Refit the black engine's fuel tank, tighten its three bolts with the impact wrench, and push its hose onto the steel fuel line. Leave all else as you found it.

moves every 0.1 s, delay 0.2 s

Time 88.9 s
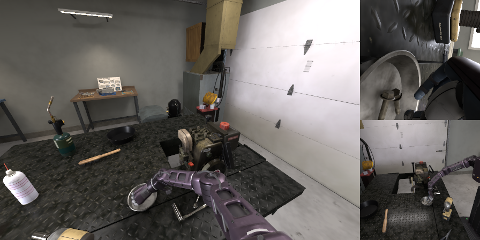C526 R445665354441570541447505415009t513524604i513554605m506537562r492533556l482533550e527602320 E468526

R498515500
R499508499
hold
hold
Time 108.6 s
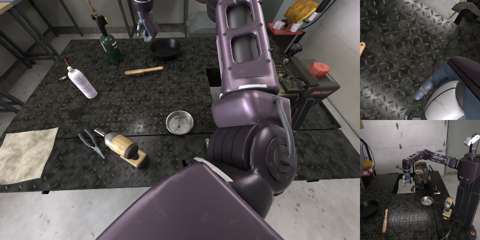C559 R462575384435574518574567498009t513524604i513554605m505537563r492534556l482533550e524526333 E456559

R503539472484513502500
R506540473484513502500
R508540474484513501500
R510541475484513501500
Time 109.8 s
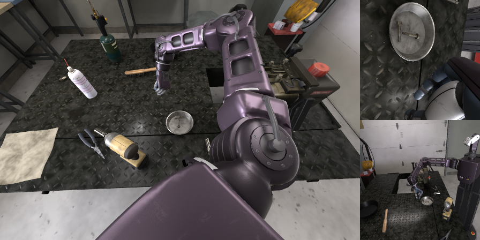C559 R475624355437578502548541422009t513524604i513554605m505537563r492534556l482533550e539552337 E456559

R537537483485514498500e518520495
R539536484485513497500e514518495
R538533485486512497500
R533528487488511498500
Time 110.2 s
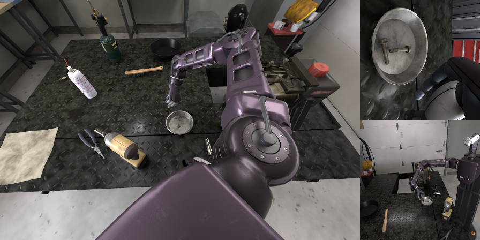C559 R486638350439579499534525409009t513524604i513554605m505537563r492534556l482533550e544558336 E456559

R526521490491509498500
R519515493494506499500
R509507495497503499500
R503502497
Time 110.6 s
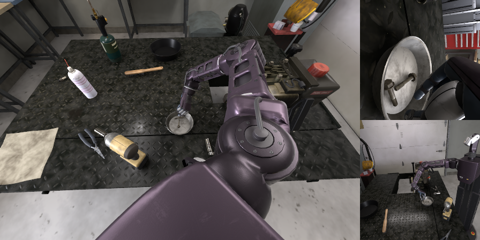C559 R499650345441580494521508403009t513524604i513554605m505537563r492534556l482533550e548565334 E456559

hold
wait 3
R499500499
R498500499
hold
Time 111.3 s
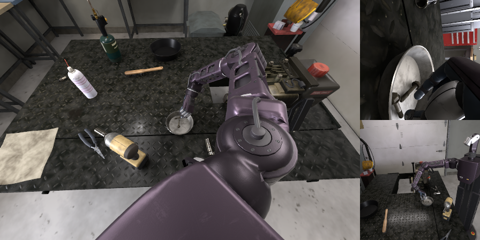C559 R502652344441581494518505402009t513524604i513554605m505537563r492534556l482533550e549566333 E456559

hold
hold
R499503499503498501500
R499508498506495501500
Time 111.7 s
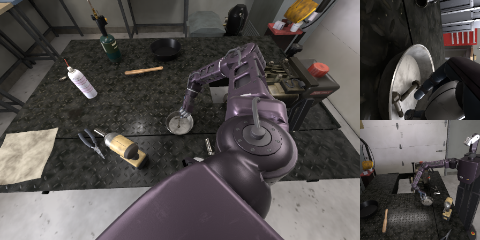C559 R501652344441581494518505402009t513524604i513554605m505537563r492534556l482533550e549566333 E456559

R498511498508494502500e501506499
R498512498508494502500e502507498
R499512499506496501500
R499511499
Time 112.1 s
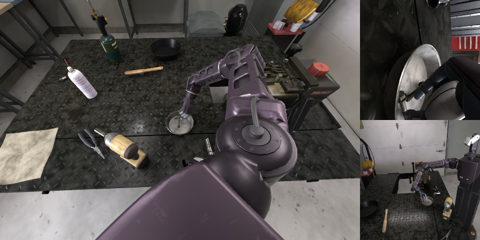C559 R501655344440580497525514404009t513524604i513554605m505537563r492534556l482533550e549568333 E456559

R499507499
hold
hold
R500501500498500499500t500505500i500495500
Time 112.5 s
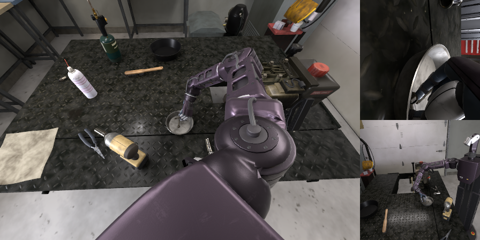C559 R501658344440580497526517405008t513524604i513554605m505537563r492534556l482533550e548569333 E456559

R500501501495500499500
R499501501493500498500t500505500i501495500
R498501501493500498500t500504500i501494500
R499501500495500498500t500504500i501495500
R499501500t500504500i501494499
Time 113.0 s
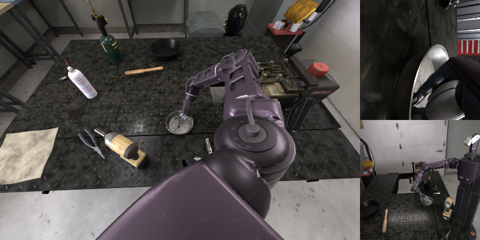C559 R501659344441580492527510404001t513529604i513549606m505537563r492534556l482533550e544572334 E456559

hold
Rt501507497i502491497m500500498r500500498l500500498
Rm500500497l501500498
Rt501509497i502489497r500500497
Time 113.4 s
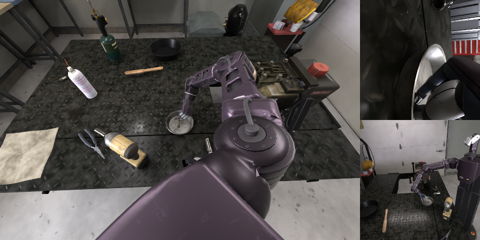C559 R501659344442581489527506404000t512531605i513548606m505537563r492534556l482533550e543573334 E456559

Rm500500497l501500498
Rr500500498
Rm500500497r500500498l500500498
R499495499
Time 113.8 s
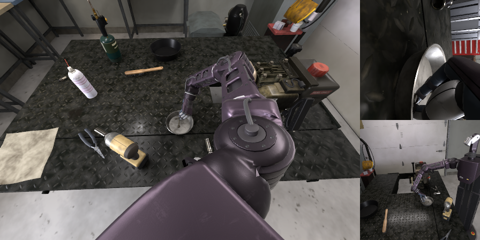C559 R501659344442581489527506404000t512531604i514546606m505537559r492534553l483533548e543573334 E456559

R499485499501500500500m500500497r500500498l500500498
R500474503503499500500t502508498i501492497r500500498
R501468509506496501500t502506499i500494498r499501499l500501499
R502469518510492500500m500500501
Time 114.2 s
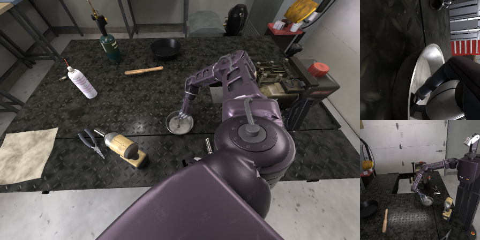C559 R501655344442581490527507404000t512531605i514546606m505537556r492534550l482533545e546569334 E456559

R502474526514490500500t502507498l500501501
R502477531517488500500m500500502l500500501
R503478533517487500500
R504477533517487499500
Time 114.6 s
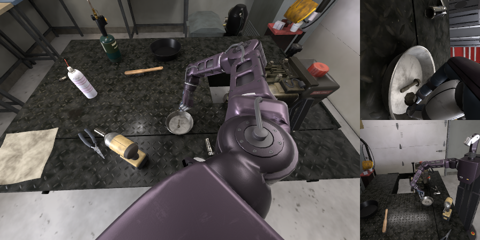C559 R501646351442582495535518408000t513531605i513547606m505537556r491534550l482534545e549563334 E456559

R504476533517488498500
R504475533518488498500
R504475533518488498500e499484501
R505474532518487497500
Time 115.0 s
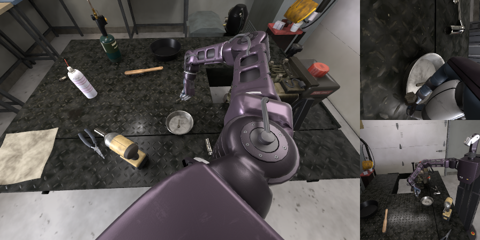C559 R503637364443582503549537421000t513531605i513547606m505537557r491535550l482534546e549558334 E456559

R506473532518488497500
R507473531517488496500
R508472531517488496500
R509471531518488495500
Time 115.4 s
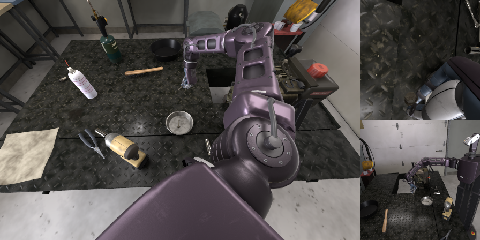C559 R505627379444582515564553444000t513531605i513547606m505537557r491535550l482534546e550552334 E456559

R509471531518489495500
R510471531518489495500
R512470531517489495500
R513469530517489494500i501492498
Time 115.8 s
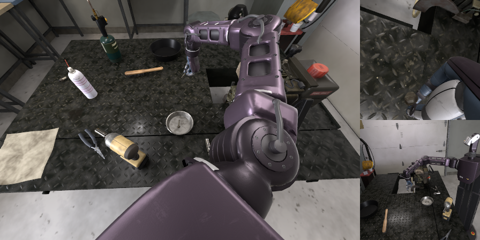C559 R508617390446581523573559465000t513531605i513547606m505537557r491535550l482534546e550549334 E456559

R514469529517489493500t502508497i502491497m500500499
R515468529518489492500l500500499
R516468529518489492500t502509497i502491497m500500498r500501499
R517468528518490492500i501491497
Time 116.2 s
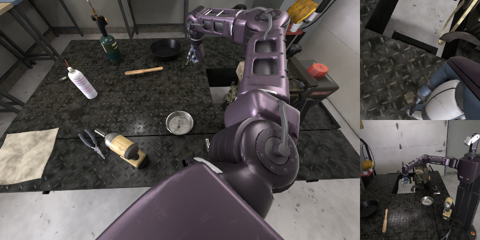C559 R514604404448578535582557493000t513531605i514546606m505537556r491535550l482534546e552546333 E456559

R518468528517490492500m500501499r500501499l501501499
R519468527517490491500
R521468527517490491500
R523468527517491490500
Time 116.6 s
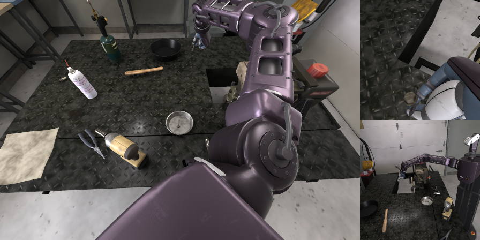C559 R520594415450575544586549515000t513531605i514546606m505537555r491535549l482534545e554544332 E456559

R525468527517491490500
R526468526517491489500
R528468526516491489500
R528470524516492489500
